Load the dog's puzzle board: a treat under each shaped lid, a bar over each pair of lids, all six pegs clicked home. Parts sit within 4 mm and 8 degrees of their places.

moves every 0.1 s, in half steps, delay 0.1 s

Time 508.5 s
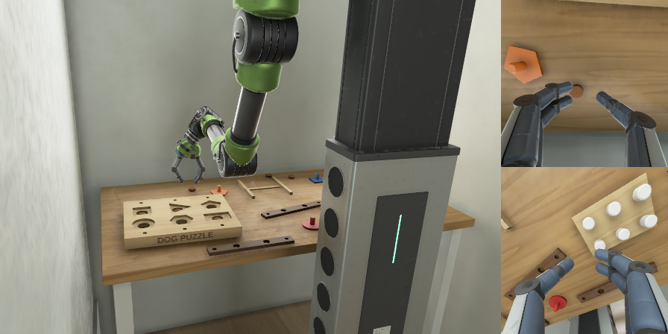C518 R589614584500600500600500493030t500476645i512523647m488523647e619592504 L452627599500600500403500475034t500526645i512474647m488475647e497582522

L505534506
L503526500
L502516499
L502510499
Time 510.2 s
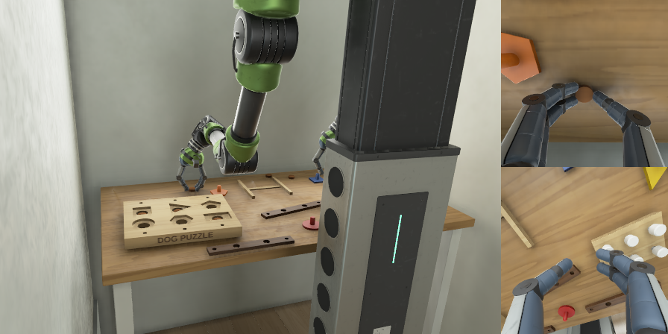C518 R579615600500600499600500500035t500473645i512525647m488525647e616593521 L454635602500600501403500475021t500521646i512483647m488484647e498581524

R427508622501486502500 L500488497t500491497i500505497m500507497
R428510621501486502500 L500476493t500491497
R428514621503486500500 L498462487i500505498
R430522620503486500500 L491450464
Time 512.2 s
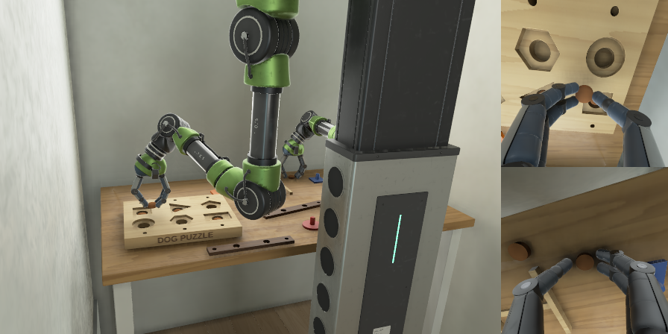C518 R552635647500600500598500518035t500473645i512525647m488525647e598573569 L433620524500600501405500469018t500520645i512484646m488485646e513593479

L483528428
L492532459
L496528481
L500520493
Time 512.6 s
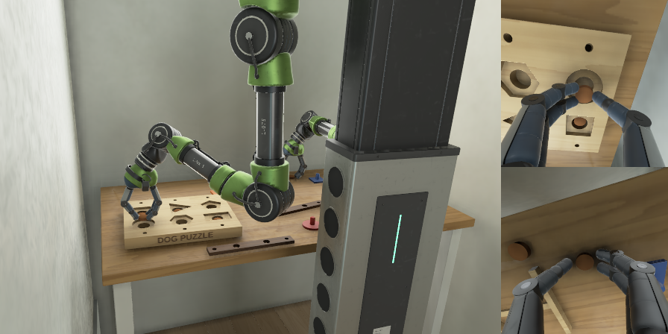C518 R552635647500600500598500518035t500473645i512525647m488525647e598573569 L430625513499600500405500469018t500520645i512484646m488485646e519592476

L500512497
L502506499
hold
hold
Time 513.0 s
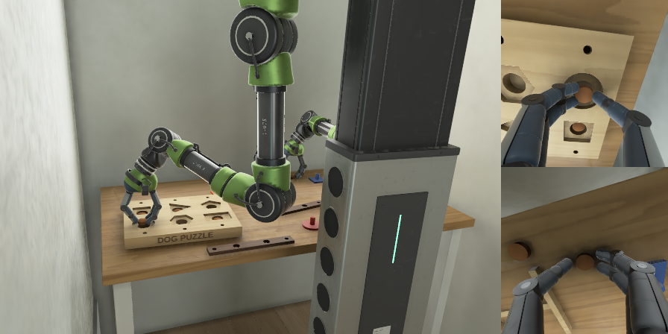C518 R552635647500600500598500518035t500473645i512525647m488525647e598573569 L430627512499600500405499469018t500520645i512484646m488485646e520592476

hold
Rt500505500i500495500m500495500 Lt500494498i500504499m500504498
R500498497 Lt500498500i500501500m500501500
Ri500495500m500495500 L502496499t500501500i500499500m500499500
Rt500505500i500495500m500495500 L500488497t500503500i500498500m500498500
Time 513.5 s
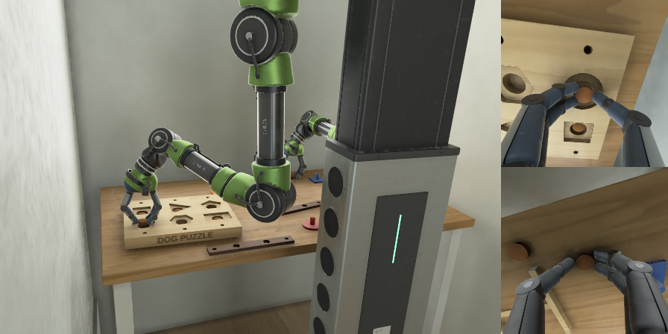C518 R552635647500600500598500518027t500477645i512521647m488522647e598573569 L430627512499600500405499469020t500520645i512483646m488484647e520592476

Rt500504500i500495500m500495500 L500478497t500504500i500497500m500497500
Rt500504500i500495500m500495500 L499462496i500497500m500497500
Rt500499500i500498500m500498500 L500448490500502500500i500497500m500495500
Rt500503499i500498499m500498499 L498436471502506499500t500500501i500497500m500495500
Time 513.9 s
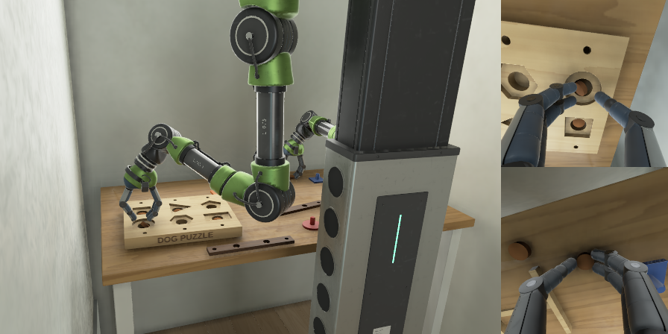C518 R552635647500600500598500518020t500480646i512518647m488518647e598573569 L430623512499600500405499469026t500524645i512480646m488481647e519592476

R502498496t500506498i500496498m500496498 L495432454500512497500i500497500
R502492496t500510497i500494498m500494498 L494448439500516497500
R499482496t500509497i500494498m500494498 L493470438499518498500t500501500
R497470492 L494494449500514500500
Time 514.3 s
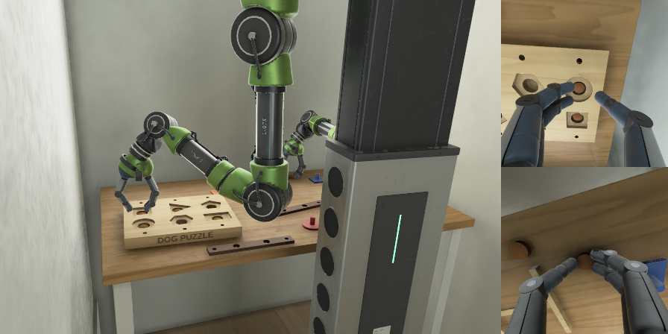C518 R552635647500600500598500519019t500481645i512517646m488517646e598573569 L429614505500600500403500475030t500524646i512477646m488477647e518593478

R488460484 L498504467500510500500
R471452462 L500506483
R453448438
R436452415
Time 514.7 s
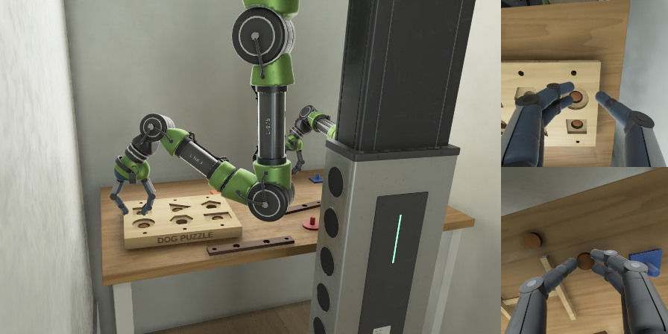C518 R549629644500600500598500518018t500482645i512517646m488517646e598574567 L429614500501600500402501480031t500525646i512477646m488476647e520592478

R426460401 L500500497
R421470394
R419476391
R417482390
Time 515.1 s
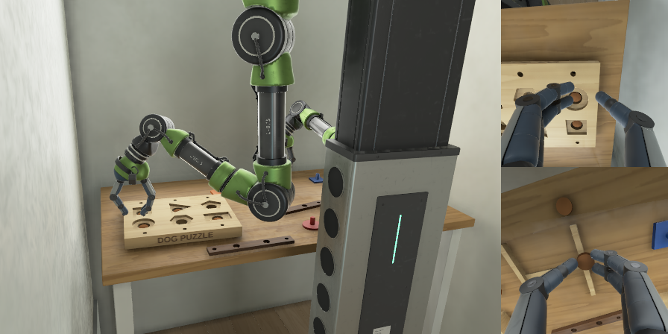C518 R537622628500600501598500518018t500482645i512517646m488517646e595579557 L429614500501600500402501480031t500525646i512477646m488476647e521592478

R417486390
R417488390498502501500
R416490388
R416492388
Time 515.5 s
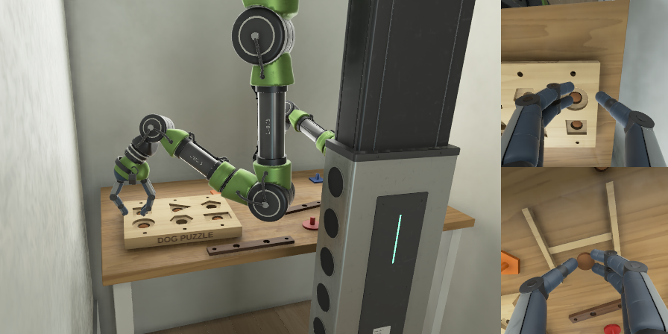C518 R523620610500600500598500518018t500482645i512517646m488517646e592583548 L429614500501600500402501480031t500525646i512477646m488476647e521592478

R416494388
R417496390
R417496390
R417498390
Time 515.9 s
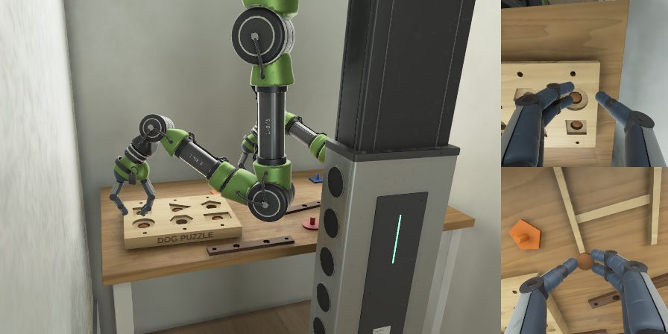C518 R509619593500600500598500518018t500482645i512517646m488517646e589585540 L428614500501600500402501480031t500525646i512477646m488476647e521592478

R418498387
R418500387500502500500 L503498500
R417500390
R417502390
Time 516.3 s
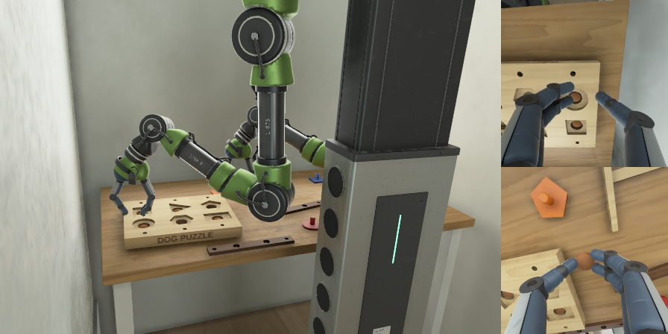C518 R495620574500600500599500517018t500482645i512517646m488517646e585585535 L428614500501600500402501480031t500525646i512477646m488476647e521592478

R419504391
R421508394
R431514404
R451522432
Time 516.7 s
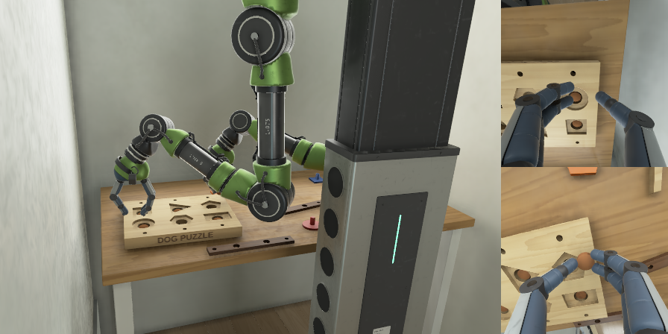C518 R482621557501600500599499517018t500482645i512517646m488517646e578583530 L428614500501600500402501480031t500525646i512477646m488476647e521592478

R472528459
R488528481
R497522492
R500514497
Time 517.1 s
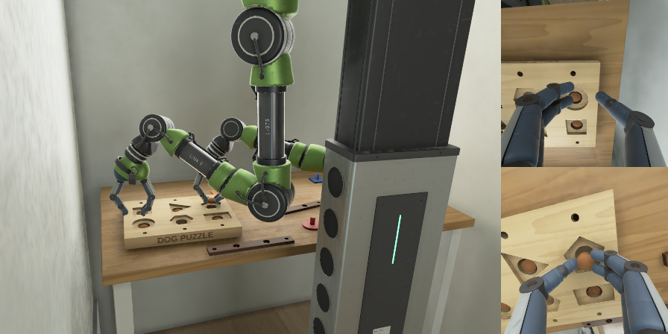C518 R476625550500600500599500517018t500482645i512517646m488517646e575582527 L429614500501600500402501480031t500525646i512477646m488476647e521592478

R502508499
R502504499
hold
hold
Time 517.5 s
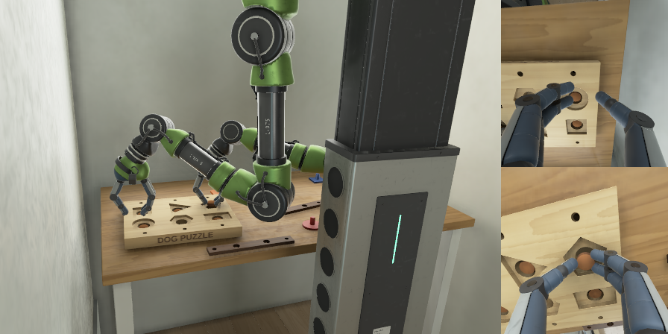C518 R476627550500600500599500517018t500482645i512517646m488517646e575582527 L429614500501600500402501480031t500525646i512477646m488476647e521592478

hold
Rt500506499i500495499m500495499
Rt500502500i500499500m500499500
R503494498t500499500i500501500m500501500
R503488498t500498500i500502500m500502500
